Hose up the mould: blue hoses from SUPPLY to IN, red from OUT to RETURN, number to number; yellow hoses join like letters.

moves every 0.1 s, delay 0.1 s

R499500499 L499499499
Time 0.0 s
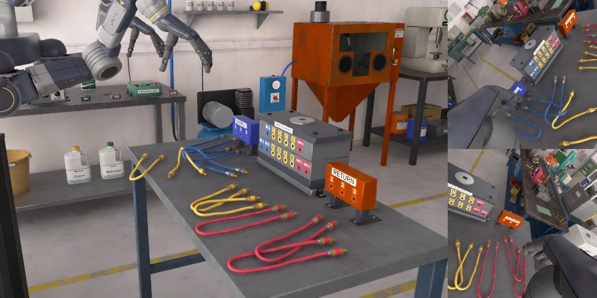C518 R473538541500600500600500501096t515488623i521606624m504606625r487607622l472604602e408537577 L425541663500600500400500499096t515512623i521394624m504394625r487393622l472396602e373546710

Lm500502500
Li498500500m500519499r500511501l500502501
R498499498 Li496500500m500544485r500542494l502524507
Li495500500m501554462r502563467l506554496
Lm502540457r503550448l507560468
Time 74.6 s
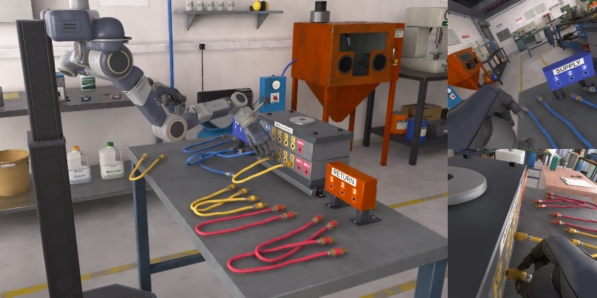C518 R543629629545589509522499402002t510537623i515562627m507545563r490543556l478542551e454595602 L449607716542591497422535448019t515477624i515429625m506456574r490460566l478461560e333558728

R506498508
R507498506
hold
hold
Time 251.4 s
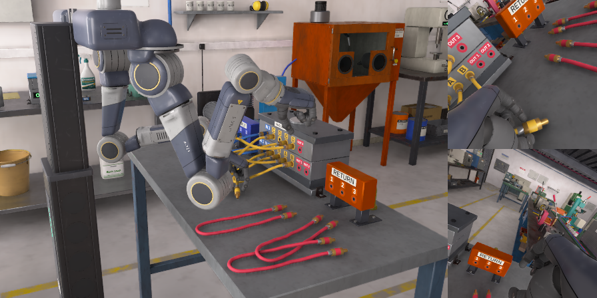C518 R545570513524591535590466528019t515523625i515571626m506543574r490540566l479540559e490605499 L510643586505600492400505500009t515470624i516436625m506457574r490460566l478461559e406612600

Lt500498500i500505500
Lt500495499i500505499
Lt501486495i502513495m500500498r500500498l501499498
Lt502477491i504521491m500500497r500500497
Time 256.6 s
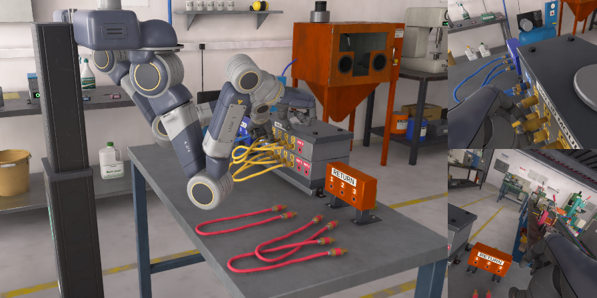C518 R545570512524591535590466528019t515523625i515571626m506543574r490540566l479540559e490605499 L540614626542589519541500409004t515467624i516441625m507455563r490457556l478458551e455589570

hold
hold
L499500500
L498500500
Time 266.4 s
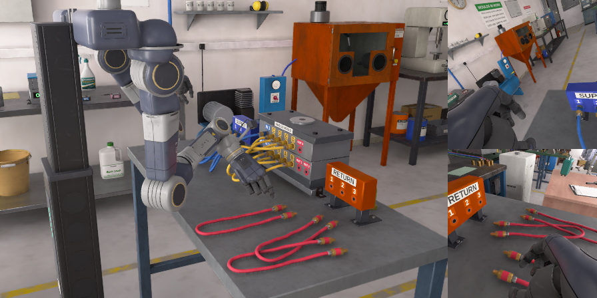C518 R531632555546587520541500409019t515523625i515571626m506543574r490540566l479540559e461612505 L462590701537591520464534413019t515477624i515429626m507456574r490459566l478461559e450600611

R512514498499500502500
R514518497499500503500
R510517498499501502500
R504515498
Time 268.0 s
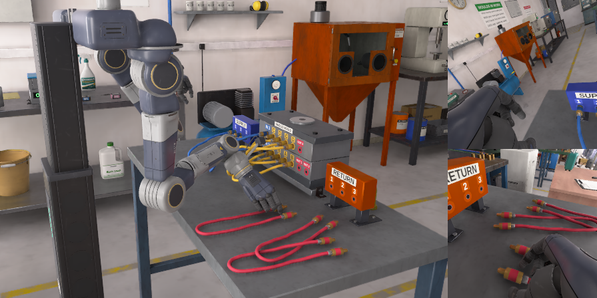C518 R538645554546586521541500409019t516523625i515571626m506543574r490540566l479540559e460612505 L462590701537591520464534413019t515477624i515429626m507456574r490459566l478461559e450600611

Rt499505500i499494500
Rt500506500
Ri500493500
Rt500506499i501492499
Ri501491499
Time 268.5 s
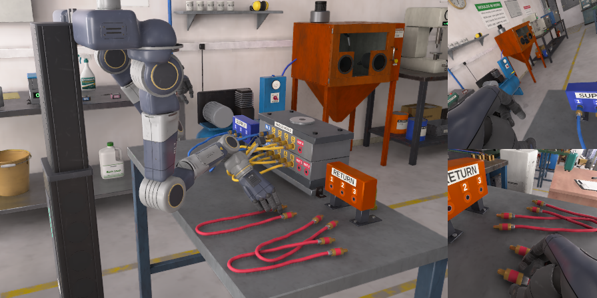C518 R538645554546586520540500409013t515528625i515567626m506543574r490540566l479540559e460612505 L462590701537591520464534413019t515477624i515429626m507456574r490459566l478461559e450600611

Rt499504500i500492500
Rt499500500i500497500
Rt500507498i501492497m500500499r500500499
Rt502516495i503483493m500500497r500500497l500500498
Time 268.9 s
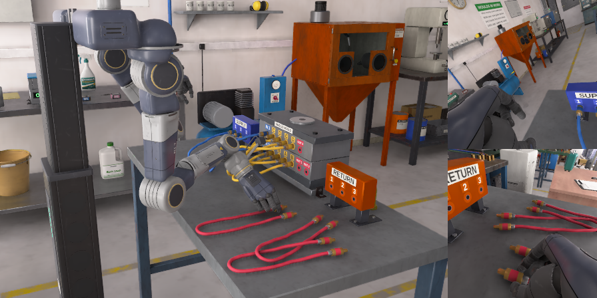C518 R538645554546586520540500409007t515530625i515561626m506543574r490540566l479540559e460612505 L462590701537591520464534413019t515477624i515429626m507456574r490459566l478461559e450600611

Rt502523491i504478490
R499501499m500500497r500500497l501500497
R499496499t502524491i504478490m500500497r500500497
R500490499i504478491m500500497r500500497l501501498
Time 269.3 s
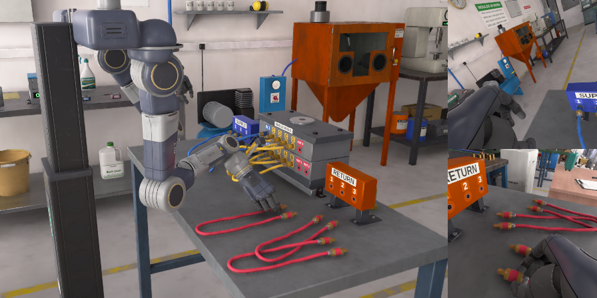C518 R538646554546586521541500409004t516532624i516558625m506543571r490540563l479540557e460612505 L462590701537591520464534413019t515477624i515429626m507456574r490459566l478461559e450600611

R501480503502500501500t501516495i502485494m500500497r500500497l500500498 L499499499
R500470508505500502500t501510497i500491497m500500497r500500497l500500498
R501463517509500504500m500500497l500500498
R502459524512500507500t502512497i501489496m500500497r500501497l500501498
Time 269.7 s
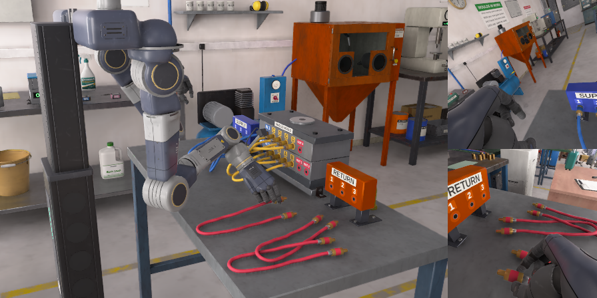C518 R538637556544586524541504409005t515531624i516559625m507544567r490540560l479540554e462612506 L462590701537591520464534413019t515477624i515429626m507456574r490459566l478461559e450600611

R504457529514499508500t502514496i502486495m500500497l500501498
R507457531514499507500t503517495i503484494m500501498
R509458533513500507500t503519494i503482493m500501498r499501499l500501499e541486527
R511463533513500507500t503521493i503480492m500501499e539483528
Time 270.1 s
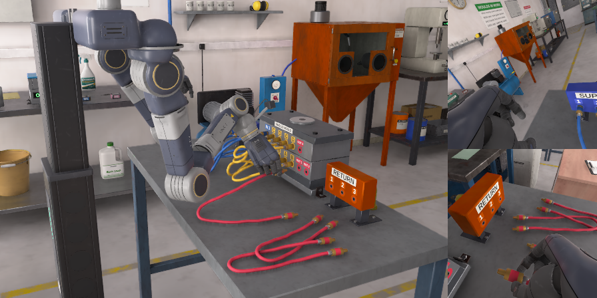C518 R540619570535584541540527412005t515532624i516559625m507544564r490541557l479541552e477609516 L462590701537591520464534413019t515477624i515429626m507456574r490459566l478461559e450600611

R511478533512499506500t503523491i504477490r500502499
R511496531511499505500
R509516524509500504500
R507531517507500503500t503522492
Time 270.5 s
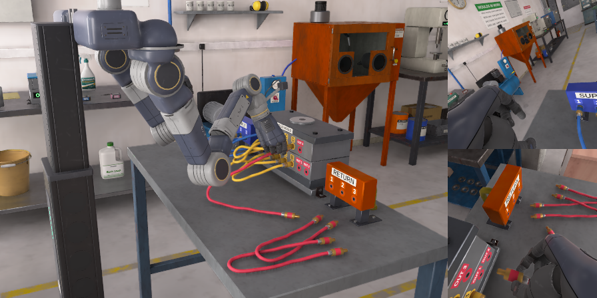C518 R545609585527578556536546419004t515533624i518559625m507545563r490543556l478542551e489603526 L462590701537591520464534413019t515477624i515429626m507456574r490459566l478461559e450600611

R507535512504499502500
R508532508503499501500
R509527505t505522492r499500500
R510521503
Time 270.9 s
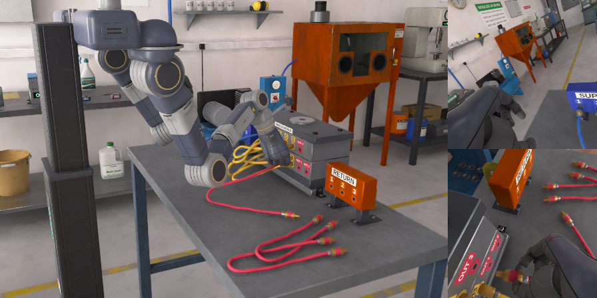C518 R548623592524575562535553423004t515533624i519559626m507545563r490543556l478542551e486604525 L462590701537591520464534413019t515477624i515429626m507456574r490459566l478461559e450600611

R507514502
R504507501
R502503500t505519493i500480491
Rt505512496i498487495
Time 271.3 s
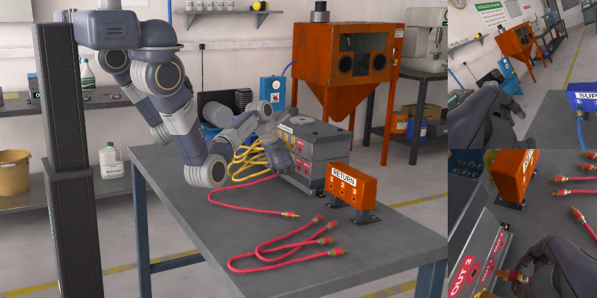C518 R552630594524575562535553423004t515533624i519559626m507545563r490543556l478542551e486604525 L462590701537591520464534413019t515477624i515429626m507456574r490459566l478461559e450600611

Rt505509497i499489496
Rt503510497i501490497
Rt500510497
Ri501490497
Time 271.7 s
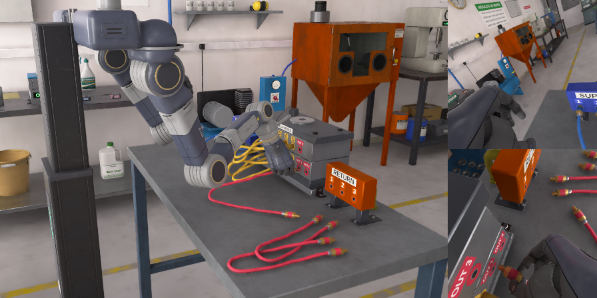C518 R552630594524575562535553423005t520532624i516559625m507545563r490543556l478542551e486604525 L462590701537591520464534413019t515477624i515429626m507456574r490459566l478461559e450600611

hold
hold
R500498500
R500497502500499500500
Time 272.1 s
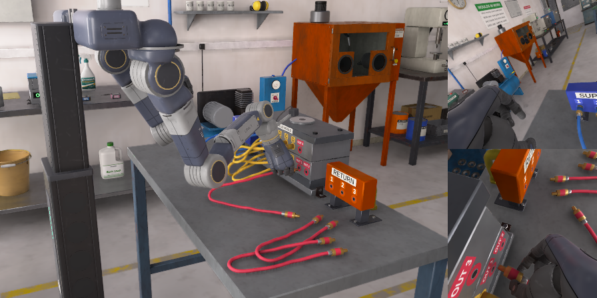C518 R552630594524575562535553423005t519532624i516560626m507545563r490543556l478542551e486604525 L462590701537591520464534413019t515477624i515429626m507456574r490459566l478461559e450600611

R500497503500498500500
R501497503500498500500t499509498
hold
hold
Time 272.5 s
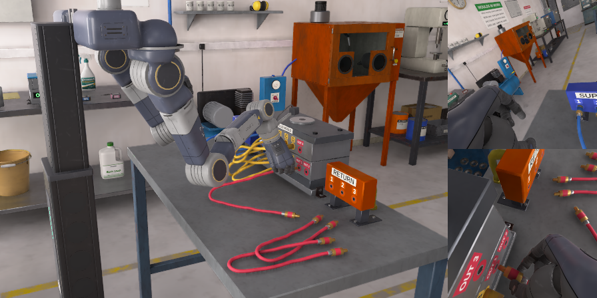C518 R552629596522575563537553424005t518532624i516560626m507545563r490543556l478542551e487604526 L462590701537591520464534413019t515477624i515429626m507456574r490459566l478461559e450600611

hold
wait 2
R499499498
hold
hold
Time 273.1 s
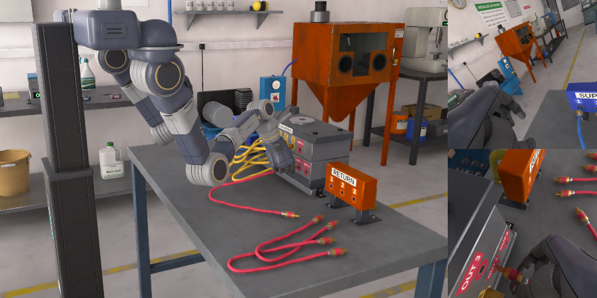C518 R552629596522575563537553424006t517532624i516560626m507545563r490543556l478542551e487604526 L462590701537591520464534413019t515477624i515429626m507456574r490459566l478461559e450600611

hold
R501500499t499510497i502489496
R502500499
R504499500
R506499501
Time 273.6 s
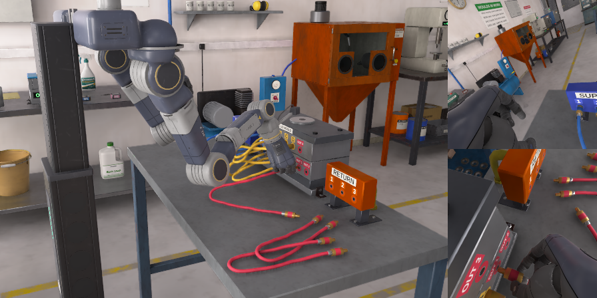C518 R553629596522575563537553424005t516532624i516559625m507545563r490543556l478542551e487604526 L462590701537591520464534413019t515477624i515429626m507456574r490459566l478461559e450600611

hold
Rt502511497i502488496
Rt503513496i502485495
Rt504516495i503483494
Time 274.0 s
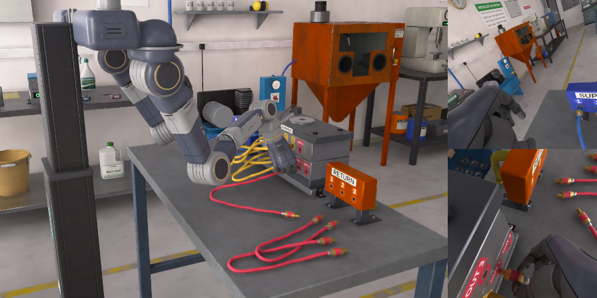C518 R554629596522575562537553423005t514532624i516560625m507545563r490543556l478542551e488603526 L462590701537591520464534413019t515477624i515429626m507456574r490459566l478461559e450600611

Rt504519493i503480492
R499498500t504521492i504477490
R498498499t505522492
R497499498i504476490
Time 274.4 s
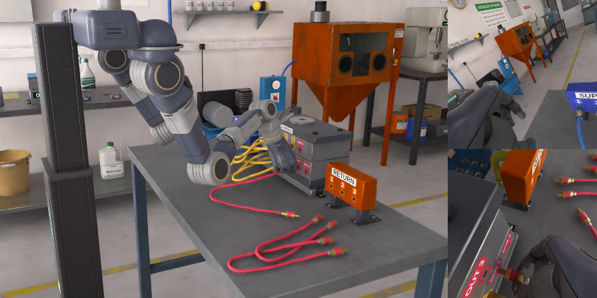C518 R554629595522575562537553423004t515533623i518560626m507545563r490543556l478542551e488603526 L462590701537591520464534413019t515477624i515429626m507456574r490459566l478461559e450600611

R496498499i500476489
R497499499500499500500t503518494i499479491
Rt503511497i502487496
Rt502509498i502490497
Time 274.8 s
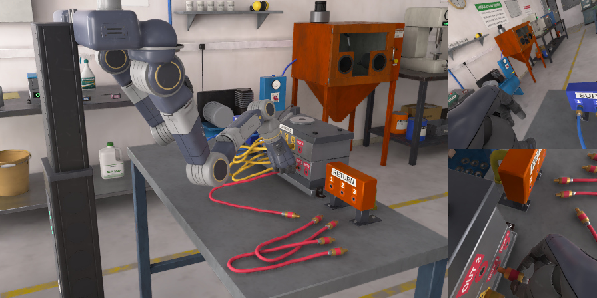C518 R553629595522575563537553424005t516532624i516559625m507545563r490543556l478542551e487604526 L462590701537591520464534413019t515477624i515429626m507456574r490459566l478461559e450600611

hold
Rt501510497
hold
hold
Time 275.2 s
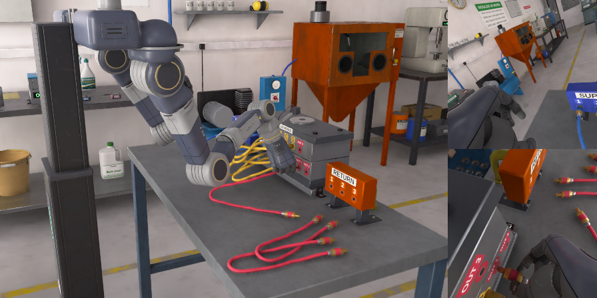C518 R553629595522575563537553424005t517532624i516559626m507545563r490543556l478542551e487604526 L462590701537591520464534413019t515477624i515429626m507456574r490459566l478461559e450600611

R499500499
R500501499
R502500500
R505499501
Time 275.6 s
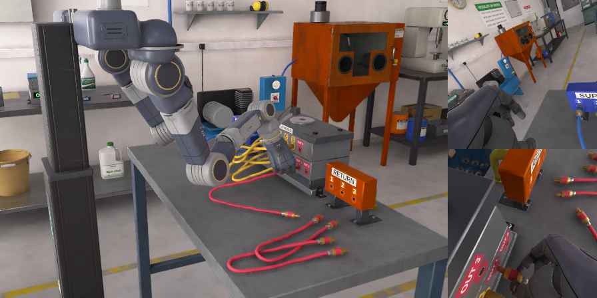C518 R553630595522575563537553424005t517532624i516559626m507545563r490543556l478542551e487604526 L462590701537591520464534413019t515477624i515429626m507456574r490459566l478461559e450600611

hold
hold
hold
hold
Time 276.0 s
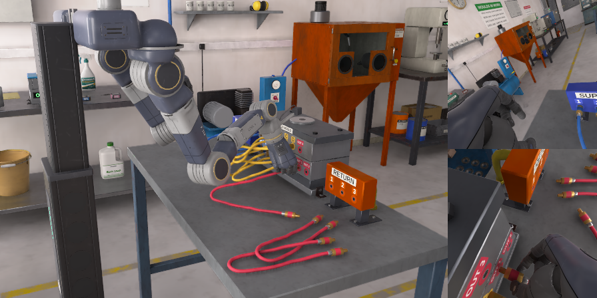C518 R554630596522575563537553424005t517532624i516559626m507545563r490543556l478542551e488603526 L462590701537591520464534413019t515477624i515429626m507456574r490459566l478461559e450600611

hold
R502498501500502501500t501514495i502485494
R504496502499504502500t501515495i502484494
R504495503499505503500t502519493i503480492
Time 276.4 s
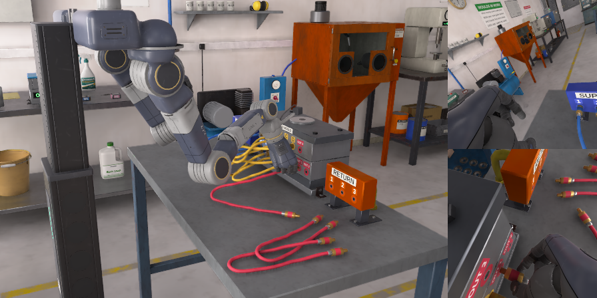C518 R555629596522576562535553423005t516532624i516559625m507545563r490543556l478542551e489603527 L462590701537591520464534413019t515477624i515429626m507456574r490459566l478461559e450600611

R505496504499505503500t503522492i504477490
R506497505499505502500t504525490i505474488
R506496505500505502500t504528488i505470485
R507495506500504501500t505530486i505467482
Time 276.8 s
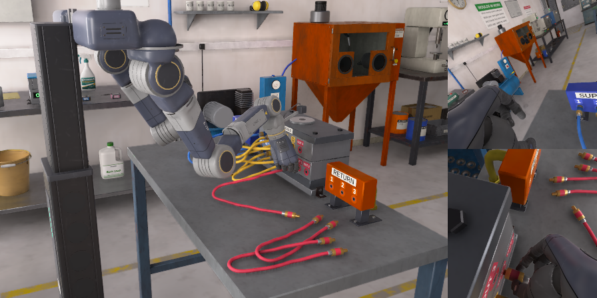C518 R556629597523578558526552419004t515534623i517560626m507545563r490543556l478542551e492600531 L462590701537591520464534413019t515477624i515429626m507456574r490459566l478461559e450600611

R507495506500504501500t506531485i506465481
R507495505
R508495504501501500500t508530486
R508496504501501499500t506530486
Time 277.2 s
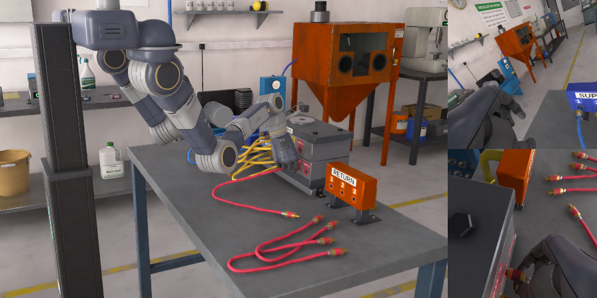C518 R557628598523580556521552417002t513535623i515561626m507545563r490543556l478542551e494598534 L462590700537591520464534413019t515477624i515429626m507456574r490459566l478461559e450600611

R508498504
R506499506
R504498508501501499500
R503495508
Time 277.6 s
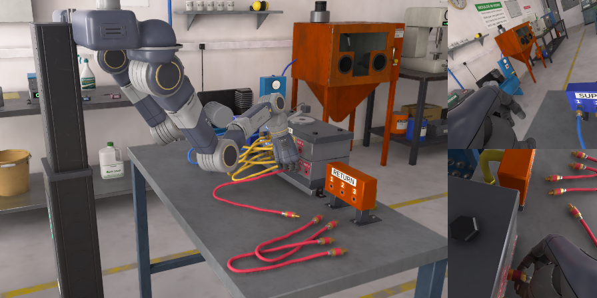C518 R558629598523580555519552417002t511536623i516561626m507545563r490543556l478542551e495597535 L462590700537591520464534413019t515477624i515429626m507456574r490459566l478461559e450600611

R503494508
R504495507
R504496505
hold
hold
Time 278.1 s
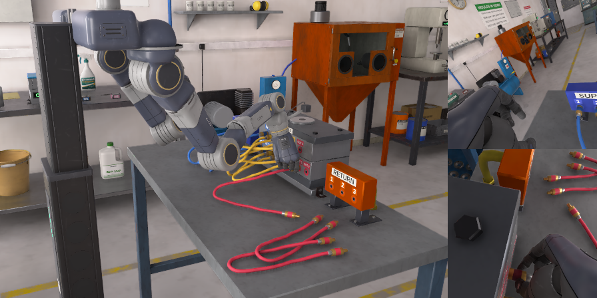C518 R558628598524580555518551416001t511538622i515563626m507545563r490543556l478542551e495596535 L462590700537591520464534413019t515477624i515429626m507456574r490459566l478461559e450600611

hold
R502497503502497499500
R500498500502494499500e502502492
R499498498501493499500
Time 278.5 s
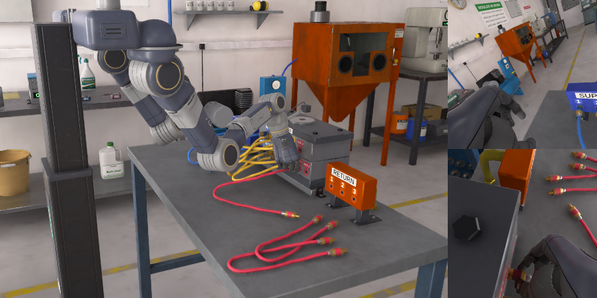C518 R558628598522580556521552417001t512537622i516562626m507545563r490543556l478542551e495597535 L462590701537591520464534413019t515477624i515429626m507456574r490459566l478461559e450600611

R498498496501493499500
hold
R498498498t504530485i506464481
hold
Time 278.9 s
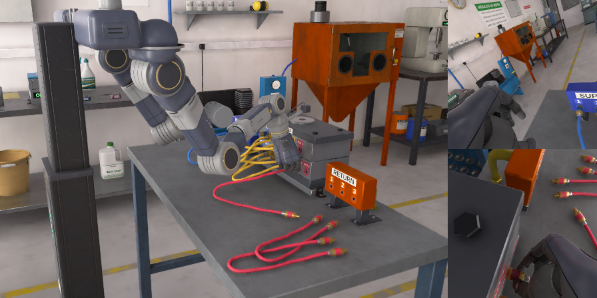C518 R557628597519580558527552419002t514536623i516561626m507545563r490543556l478542551e495598532 L462590701537591520464534413019t515477624i515429626m507456574r490459566l478461559e450600611

hold
Rt502523490i504472487
Rt501508497i501490497
Rt500499500i500501500
Rt500498500i499502500
Rt500497500i500503500
R499500498t500496500i500503500
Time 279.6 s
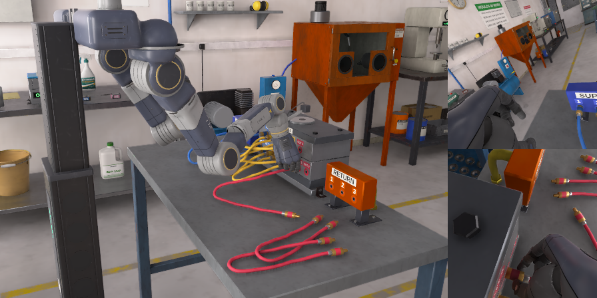C518 R557628597519579558527552419005t514534623i516564626m507545563r490543556l478542551e494598532 L462590701537591520464534413019t515477624i515429626m507456574r490459566l478461559e450600611

Rt500490501i499508499m500499505r500498504l501498502
Ri499506499m500499506r500499504l500499503
Rt501494501i499503499m500500506r500500505l501498505
Rm500500506r500499505l500500504
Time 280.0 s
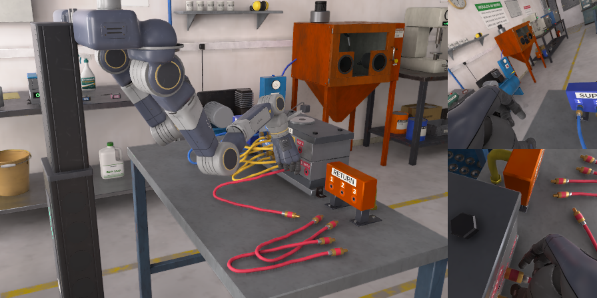C518 R557628597519579558527552419016t514526624i515571626m507544567r490541559l478540553e494598531 L462590701537591520464534413019t515477624i515429626m507456574r490459566l478461559e450600611

R499498499t501499500m500500505r500500504l500500502
R498496496t500499500m499500502r500500502l500500502
R497492493m499500502r500500502
R494483488497503499500
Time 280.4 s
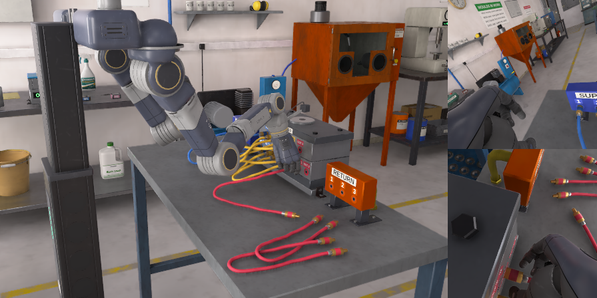C518 R557627597519579558527553419019t515523624i515571625m506544573r490541564l478540557e494598531 L462590701537591520464534413019t515477624i515429626m507456574r490459566l478461559e450600611

R492476485494505498500l501500501
R493480488494505498500r500499501
R496487492495505498500
R497490495496505498500l500499501
